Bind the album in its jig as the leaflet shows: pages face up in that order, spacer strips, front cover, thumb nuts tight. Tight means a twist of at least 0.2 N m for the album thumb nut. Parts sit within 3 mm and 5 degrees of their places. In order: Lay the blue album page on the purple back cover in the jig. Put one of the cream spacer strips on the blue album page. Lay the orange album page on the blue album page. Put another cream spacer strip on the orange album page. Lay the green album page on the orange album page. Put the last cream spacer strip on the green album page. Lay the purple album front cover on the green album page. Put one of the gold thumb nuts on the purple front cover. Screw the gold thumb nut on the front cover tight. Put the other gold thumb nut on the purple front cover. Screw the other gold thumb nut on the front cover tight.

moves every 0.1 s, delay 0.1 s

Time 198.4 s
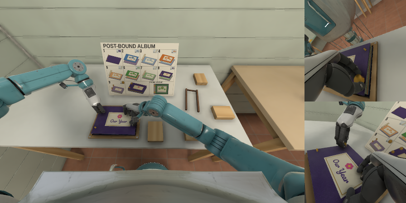C554 R466624310459586471442500582029t516516607i516577607m507544574e564600273 L428619323501600500445500584016t516469624i523437625m507438625e387552284 E500554

L500499499500557501500t499483494m499508497e525495521
L500499499500548501500
L500499499500527502500
hold
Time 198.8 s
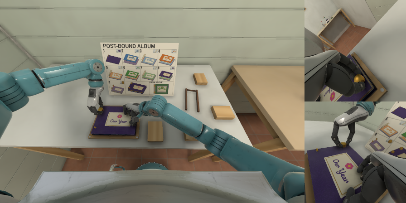C554 R466624310459586471442500582029t516516607i516577607m507544574e564600273 L428619323501600500514500599016t517469624i523437625m506439625e397550292 E500554

L500499499500502501500t498483495m500507497
hold
hold
L500499500500497501500t498490497i500504499m500504498
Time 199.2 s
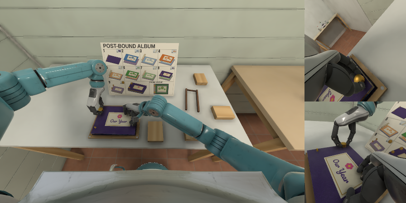C554 R466624310459586471442500582029t516516607i516577607m507544574e564600273 L428619323500600500518500598016t516469624i523437625m506438625e398550293 E500554

L500500501500490501500t500498500i500501500m500501500
L500500501500473500500t501501500i500499500m500499500
L500500500501455500500t501502500i499499500m500499500e483502488
L500500500501446501500t500502499i499498499m500499499
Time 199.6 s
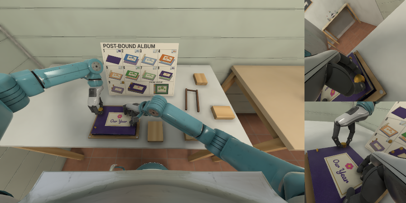C554 R466624310459586471442500582029t516516607i516577607m507544574e564600273 L428619323500600500490501600020t516471624i524436625m506436626e396551292 E500554

L500500501500444500500t500502500i500498500m500498500
L499500500500443500500t500503500i500497500m500497500e468500470
L499500500500443500500t500502500
L499500500500444500500m500497500
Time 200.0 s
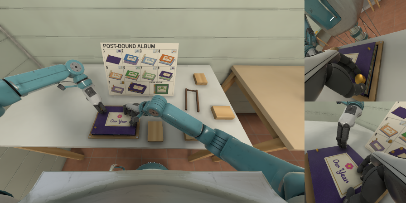C554 R466624310459586471442500582029t516516607i516577607m507544574e564600273 L428619324499600500420499561025t516474624i523433625m506434625e385552282 E500554

L499501500500444500500t499501500e470492459
L499501500501444500500
L499501499501446500500
L500500499501454499500
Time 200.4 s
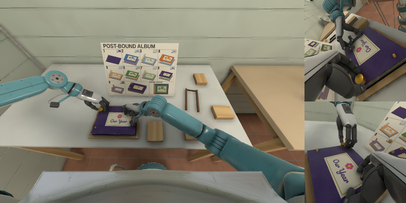C554 R466624310459586471442500582029t516516607i516577607m507544574e564600273 L428619324499600499401498483028t516475624i523432625m506432625e373549266 E500554

L501500499501461499500
L501500499501465500500
L501500499500466500500
L501500500500466499500
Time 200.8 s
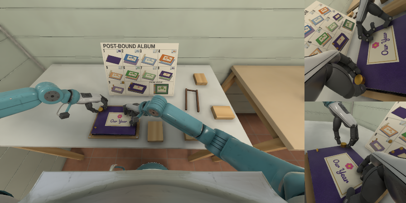C554 R466624310459586471442500582029t516516607i516577607m507544574e564600273 L428619323499600499430499428028t516475624i523432625m506432625e368546256 E500554

L500500500500466499500e499510492
L500500500500461500500e502519496
L500500501500455501500
Rt499500500 L500499502501450501500
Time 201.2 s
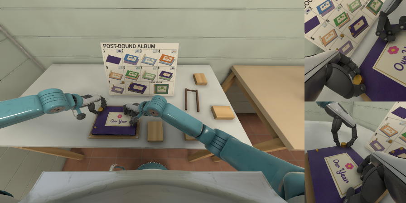C554 R466624310459586471442500582029t516516607i516577607m507544574e564600273 L428619323500600498471498404028t515475624i523432625m506432625e368550254 E500554

L499499502501446500500
L500500501501456500500
L500500500501477501500
hold
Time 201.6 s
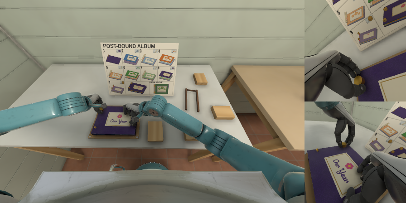C554 R466624310459586471442500582029t516517607i516577607m507544574e564600273 L428619324501600500536500407028t515475624i523432625m506432625e373559261 E500554

hold
hold
L500501499499502500500t500495500i501504500m500505500
L499501498499505500500
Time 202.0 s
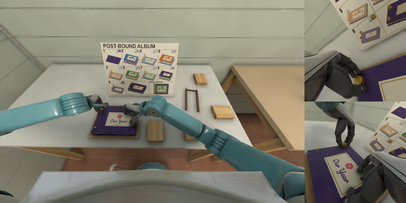C554 R466624310459586471442500582029t516517607i516577607m507544574e564600273 L428619324500600500537500407028t515475624i523432625m506432625e374561263 E500554

Rt499499500 L499500498500511500500i500504500m500505500
L500500499500518500500t499501500i500505500m501505500
L500500500500534500500m501500500
L501501500499547500500t500496499i499501499m500502499
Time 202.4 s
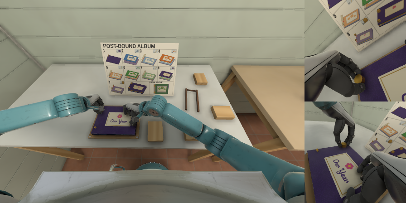C554 R466624310459586471442500582029t516516607i516577607m507544574e564600273 L428619323500600499508499400020t515473624i524437626m507437626e370556257 E500554

L500500499499548500500t501488497i499504498m499505497
L500500499500543499500t502482495i498507497m499508496
L500500500500540498500t501484495i499509497m500509496
L500499500500537499500
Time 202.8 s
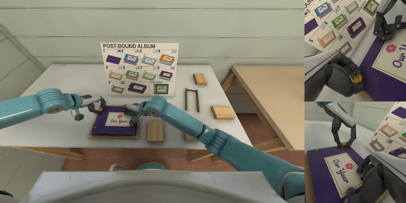C554 R466624310459586471442500582029t516516607i516577607m507544574e564600273 L427619323499600499446499416017t516469624i524437625m506437625e367550252 E500554

L501499500500536500500
L501499500500537500500e504499513
L501499500500538499500
L501499500500541499500
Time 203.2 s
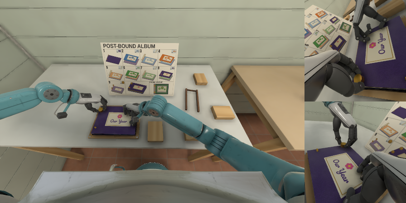C554 R466624310459586471442500582029t516516607i516577607m507544574e564600273 L427619323499600499414499449017t516469624i524437625m506437625e368549255 E500554

L501499499500548499500
L501499499500554500500
L501499499500556500500
L501499499500556500500e530507543
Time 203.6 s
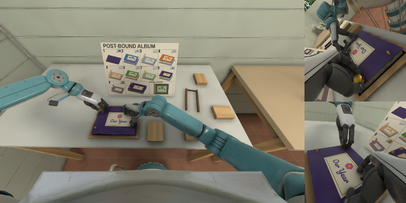C554 R466624310459586471442500582029t516516607i516577607m507544574e564600273 L428619323500600500404500527017t515469624i524438625m506438625e377555271 E500554

L501499499500557500500
L501499499500557501500e532497538
L500499499500556501500
L500498499500556501500
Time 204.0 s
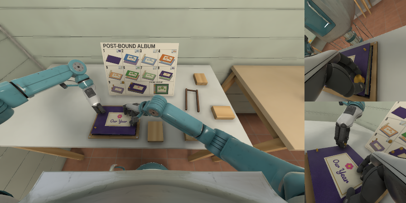C554 R466624310459586471442500582029t516516607i516577607m507544574e564600273 L428619323501600500454500589017t516470624i524438624m506439625e390555286 E500554

L500499499500557501500e525493522
L500499499500548502500e519485518
L500498499500527502500t500483495m500506498
L499499500500509501500
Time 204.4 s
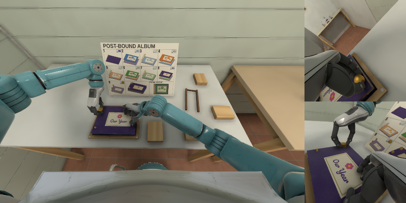C554 R466624310459586471442500582029t516516607i516577607m507544574e564600273 L428619323500600500514500599017t516470624i524438624m506439624e397552292 E500554

hold
hold
Lt500488497i499504499m499505498
L500499499500499500500t500493499i499502500m500503499
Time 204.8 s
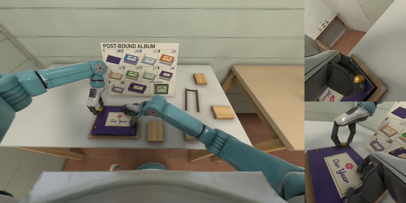C554 R466624310459586471442500582029t516516607i516577607m507544574e564600273 L428619323500600499517501598017t515470624i524438624m507438625e398552293 E500554

L500499501500496500500t500499500i500501500m500501500
L501500501500487500500t500501500i500500499m500499500
Rt500499500 L501500501500467501500i500499499m500499499
L500500501501451500500t500502499i500498499m500498499
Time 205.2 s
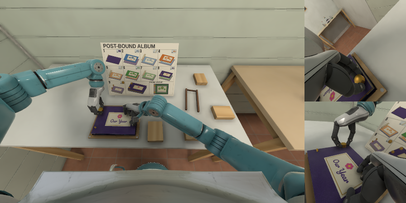C554 R466624310459586471442500582029t516516607i516577607m507544574e564600273 L428619323500600499494501600020t515472624i524436625m506437625e396553292 E500554

L500500501501445500500t500502500i500498500m500497500e474501479
Rt499500500 L500500500500444500500t500503500i500497500m500497500
L500500500500444500500t500502500
L499500500500444500500i500499500m500497500e467496464
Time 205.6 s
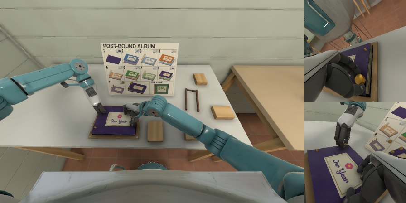C554 R466624310459586471442500582029t516517607i516577607m507544574e564600273 L428619323499600500430500572025t515474624i524433624m506434625e388553285 E500554

L499500500501444499500i500499501
Rt499499500 L500500500501444499500
L500500500501445500500
L500500500500448500500
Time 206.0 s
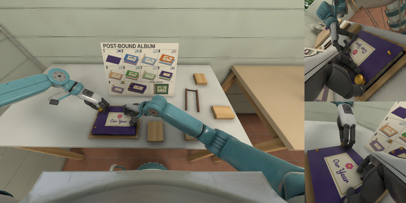C554 R466624310459586471442500582029t516517607i516577607m507544574e564600273 L428619324499600499401498488028t515475624i524432625m507431625e372550265 E500554

L500501499501456499500
L500501499501463499500e491490481
L501500500501465500500i500499500
L501499500500466500500
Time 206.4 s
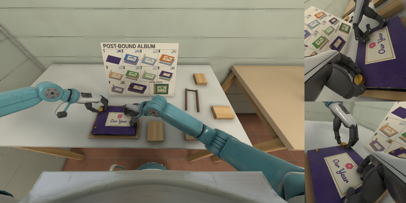C554 R466624310459586471442500582029t516516607i516577607m507544574e564600273 L428620324499600499420499439028t515475624i524432625m507431625e369547257 E500554

L501500499500466499500e498508490
L501500500500465500500
L500501500500459500500e503520498
L500499502501453500500
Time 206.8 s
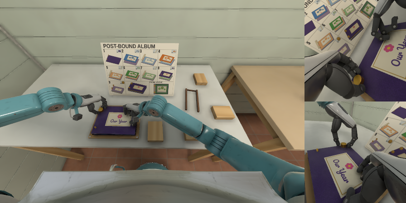C554 R466624310459586471442500582029t516517607i516577607m507544574e564600273 L428620323499600498460498408028t515475624i524431625m507431625e368549254 E500554

L499500501501448501500
L500499502501447501500
L500499501501462501500
hold
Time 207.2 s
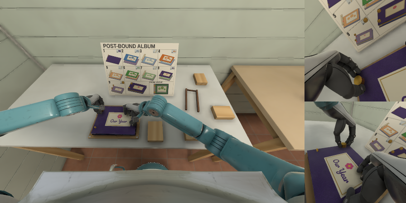C554 R466624310459586471442500582029t516516607i516577607m507544574e564600273 L428619324501600499531499405028t515475624i524431625m507431625e373560260 E500554

L499500500500497501500
L500501500
Rt499499500 L501501500500500500500i499502500m500501500
L500501499500501500500t500497500i499505500m500505500
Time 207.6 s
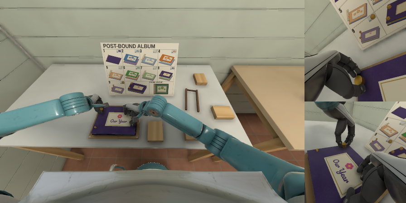C554 R466624310459586471442500582029t516516607i516577607m507544574e564600273 L428619324500600500537500407028t515475624i524431625m507431625e375562262 E500554

L500500498500504500500i500505500
L500500498500510500500t500497501i500505500m500505500
L500500499499516500500t500497501i500505500m500505500
L500501499499530500500t500496500i500505500m499500500
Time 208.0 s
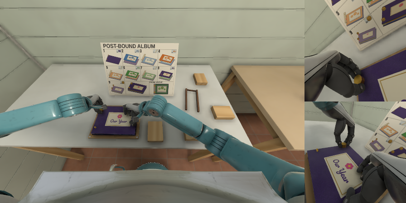C554 R466624310459586471442500582029t516516607i516577607m507544574e564600273 L428619323499600500524500403020t515472625i524437626m507436626e373560259 E500554

L500501499499545499500t500498499i500502499m500501499
L499501499500549499500t501491498i499504499m500505498
L499500500500544499500t501486496i498507498m500509497
L500499500500540499500t501483495i498510497m500510496
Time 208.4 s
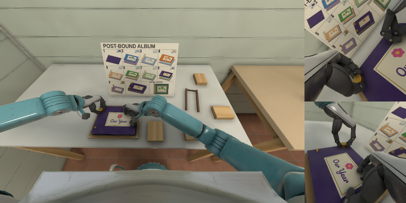C554 R466624310459586471442500582029t516516607i516577607m507544574e564600273 L428620323499600499468499405018t516470624i524437626m506436625e368553253 E500554

L500499500500538499500
L500499500500536499500t501483494i499510496m500510496
L500499500500537500500i499510497e504499513
L500499500500539500500
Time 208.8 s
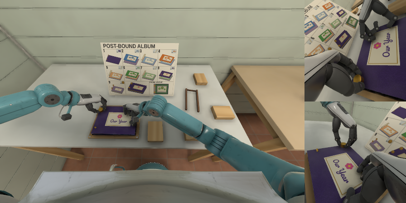C554 R466624310459586471442500582029t516516607i516577607m507544574e564600273 L428620323499600499419499441016t516469624i524439625m507437625e368550255 E500554

L500499500500542499500
L501499500500548499500
L501499500500554500500
L501499500500556500500
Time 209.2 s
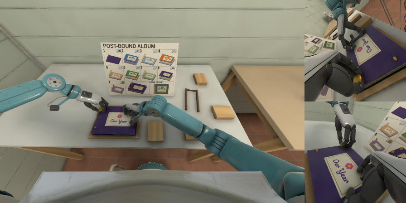C554 R466624310459587471442500582029t516516607i516577607m507544574e564600273 L428620323500600500400500505016t516470624i524439625m507438625e374555266 E500554

L501499500500556500500e529506541
L501499500500556500500
L501499500500557500500e532498537
L501499500500557501500
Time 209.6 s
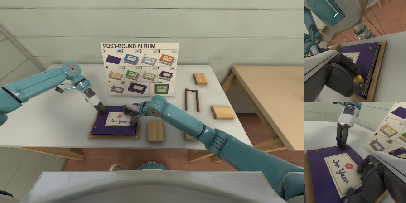C554 R466624310459587471442500582029t516516607i516577607m507544574e564600273 L428620323501600500428501569016t516470624i524440625m507438625e383557278 E500554

L501499500500556501500
L501499500501556501500e524489523
L501499499501550501500e517482518
L501498499500530501500t499481494i498508497m499507497
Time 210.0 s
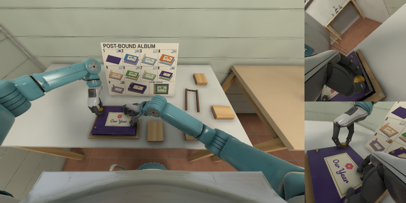C554 R466624310459587471442500582029t516516607i516577607m507544574e564600273 L428620323501600500501500600016t517470624i524440625m507439625e395555290 E500554

hold
hold
L501500501501497501500t498483495i498508497m500506498
Rt499500499 L502500502501491500500t499492498i499503499m500503499
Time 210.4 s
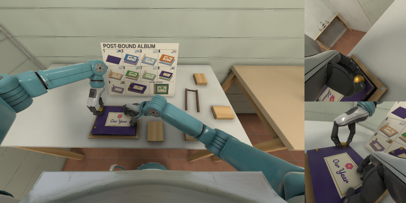C554 R466624310459586471442500582029t516516607i516577607m507544574e564600273 L428619323500600499516501599016t516470624i524439625m506439625e398552293 E500554

L502500501501473500500t500501500i500501500m500500499
L502500501501455500500t501502500i500499500m500500499e484501488
Rt499500500 L501500501500445501500t500502500m500499500
L500500501500443501500t500502500i500499499m500498500
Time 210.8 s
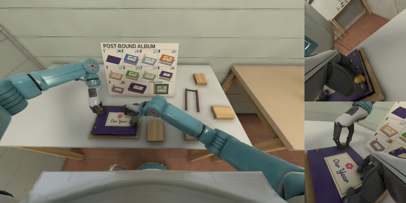C554 R466624310459586471442500582029t516517607i516577607m507544574e564600273 L428620323500600500471500596020t517472624i525436626m506437625e394553290 E500554

L500501500500444500500t500504500i500498499m500496500
Rt499499500 L499501500501444500500t499504500i499494500m500495500e466496465
L499500500500444500500
L499500500500444500500t499500500i499497500
